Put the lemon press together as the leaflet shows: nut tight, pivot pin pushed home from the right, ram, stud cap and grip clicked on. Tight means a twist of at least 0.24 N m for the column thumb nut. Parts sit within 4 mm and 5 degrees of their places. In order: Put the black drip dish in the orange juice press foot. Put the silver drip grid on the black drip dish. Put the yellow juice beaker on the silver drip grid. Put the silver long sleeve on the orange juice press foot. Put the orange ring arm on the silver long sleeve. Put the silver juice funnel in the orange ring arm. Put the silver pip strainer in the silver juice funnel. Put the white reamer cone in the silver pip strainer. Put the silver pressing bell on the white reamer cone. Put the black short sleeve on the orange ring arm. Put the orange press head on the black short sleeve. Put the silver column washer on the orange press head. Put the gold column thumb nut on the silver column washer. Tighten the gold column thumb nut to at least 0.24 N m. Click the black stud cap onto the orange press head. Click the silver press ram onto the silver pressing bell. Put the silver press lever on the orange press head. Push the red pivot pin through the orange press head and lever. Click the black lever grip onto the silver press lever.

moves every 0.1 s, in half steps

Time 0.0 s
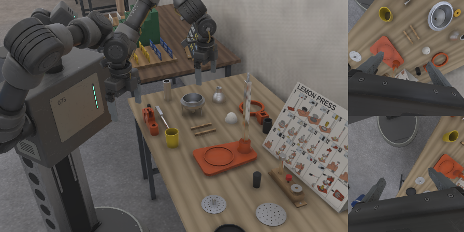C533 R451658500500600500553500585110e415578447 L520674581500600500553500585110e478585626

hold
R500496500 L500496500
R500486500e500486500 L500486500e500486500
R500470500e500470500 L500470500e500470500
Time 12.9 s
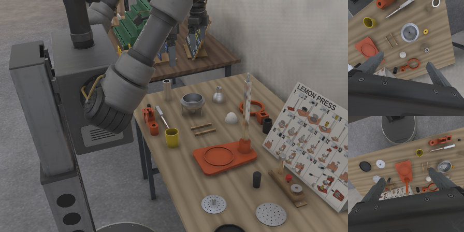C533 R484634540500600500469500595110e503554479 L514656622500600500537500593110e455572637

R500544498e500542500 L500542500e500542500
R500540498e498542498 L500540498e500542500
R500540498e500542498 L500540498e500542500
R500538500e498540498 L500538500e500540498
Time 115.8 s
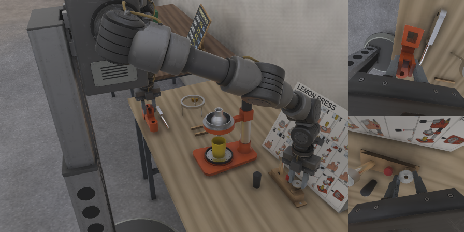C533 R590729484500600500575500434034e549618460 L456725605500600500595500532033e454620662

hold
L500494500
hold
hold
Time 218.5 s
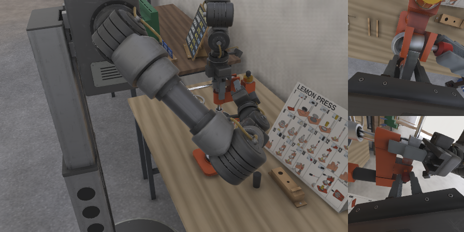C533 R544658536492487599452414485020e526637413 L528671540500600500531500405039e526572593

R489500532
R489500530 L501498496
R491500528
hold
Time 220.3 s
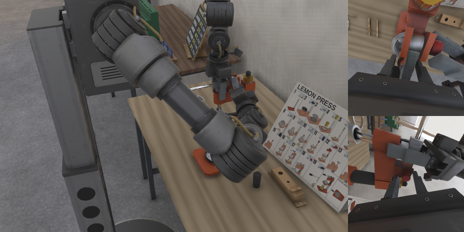C533 R544658538492487599452413485034e527637414 L528671540500600500531500405049e526572593

R507516446497500496500
R508530440494500491522
R511546445489502482500
R513558459485504474500
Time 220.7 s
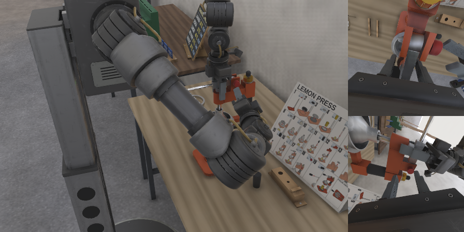C533 R545664526492492599446416489048e524634407 L528671539500600500531500405049e526572593

R514564467483504471500
R512570465480502469500e509484492
R512568465480500469500
R514566465480500469500
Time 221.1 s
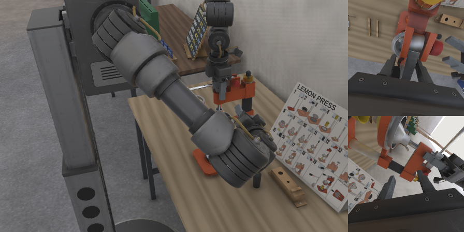C533 R548678519494507600429430500056e525631405 L528671540500600500531500405049e526572593

R514566463481500471500
R514566463481498471500
R512564465479498471500
R512566465479496471500
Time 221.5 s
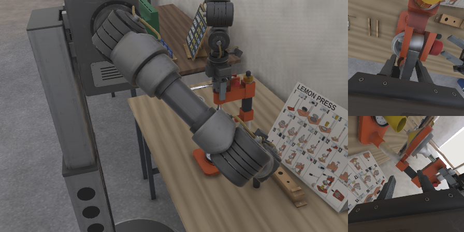C533 R551692511496522597416447508056e526630404 L528671540500600500531500405049e526572593

R514566465481496471500
R514566463481496471500
R514564463479494471500e510496510
R514564463479492473500e513496514
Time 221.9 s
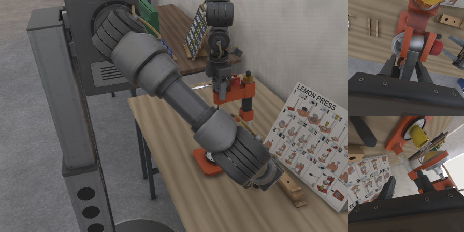C533 R554706503499536593406467511056e527630406 L528671540500600500531500405049e526572593

R514564465479492473500
R512568463479492473500
R514564463479490473500
R512562463479490473500
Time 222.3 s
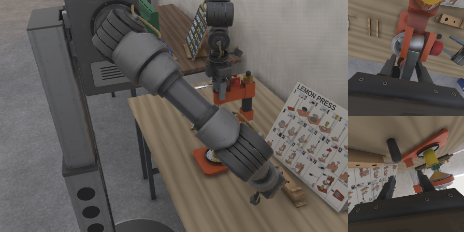C533 R557720496501550587401488508056e528631409 L528671540500600500531500405049e526572593

R511550470482492479500
R507536481487494486500
R505518491
hold
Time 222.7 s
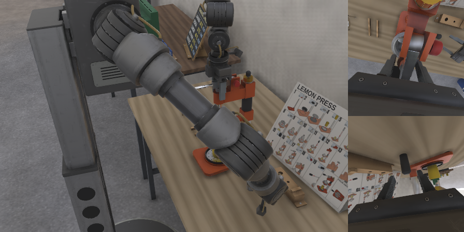C533 R559728491503557582400500504056e529633411 L528671540500600500531500405049e526572593

hold
hold
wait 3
L500502500
hold
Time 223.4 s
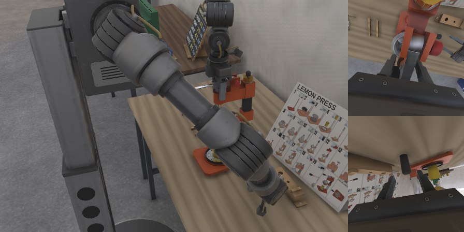C533 R559728491503557582400500504056e529633411 L528671540500600500531500405049e527572593

hold
hold
R499504508
R499512516
R500522533500500498500
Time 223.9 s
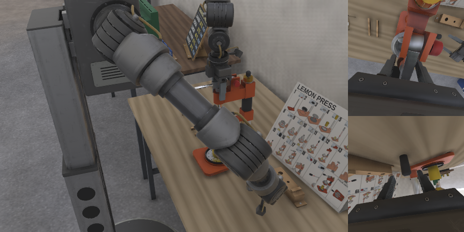C533 R558729493503557582400500504056e529634413 L528671539500600500531500405049e527572593

R501528542
R502530544
R501528540
R501520530
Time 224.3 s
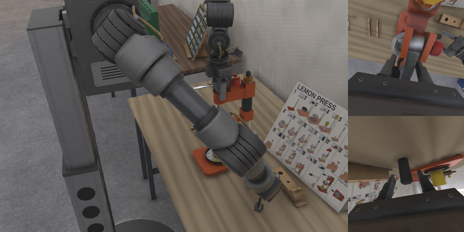C533 R559735502503557582400500504056e528640422 L528671540500600500531500405049e527572593

R502512520
R499506508
hold
R500500500
R500500500500500500460
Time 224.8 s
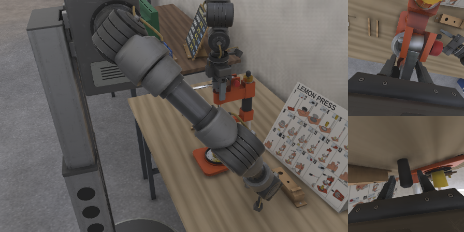C533 R559737504504557582400500504056e528641425 L528671540500600500531500405049e527572593

R500500500500500500460
R500500500500500500460
R500500500500500500460
R500500500500500500465
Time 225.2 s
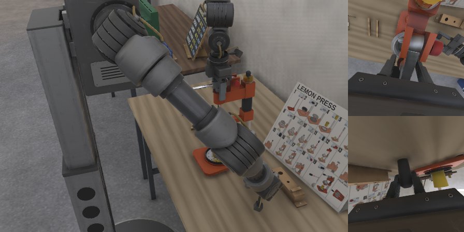C533 R559737504504557582400500504028e528642425 L528671540500600500531500405049e527572593

hold
R500498500
R500490500
R500478500
R500466500e517470479
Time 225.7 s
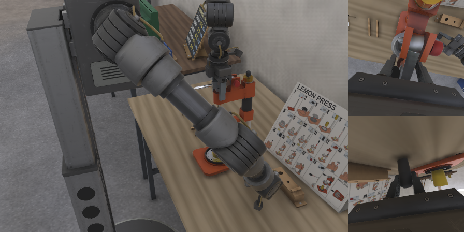C533 R559735504504557582400500504028e529640423 L528671540500600500531500405049e527572593

R500460500
R500472500
R498488500
hold
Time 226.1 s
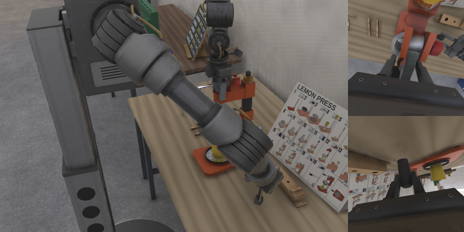C533 R559729504503557582400500504028e531636420 L528671540500600500531500405049e527572593

hold
hold
hold
R488490502501498496500
R474478505504496487500
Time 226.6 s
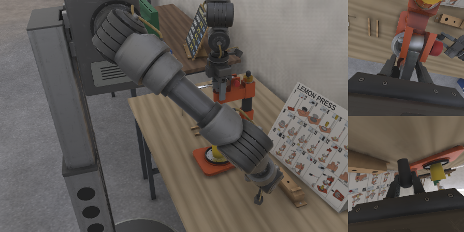C533 R558728504504557582400501504028e531635419 L528671540500600500531500405049e527572593

R456460506506492479500
R439448509509488472500
R431440510513488467500 L498498500
R427438511512488465500
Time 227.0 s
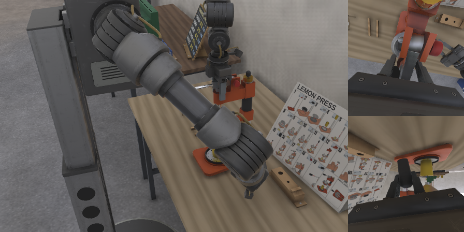C533 R547719505508551586402521497028e528632410 L528671540500600500531500405049e527572593

R427436511510488466500e483488460
R427436511510490464500e482490467
R429438511510490464500
R428438509510490464500
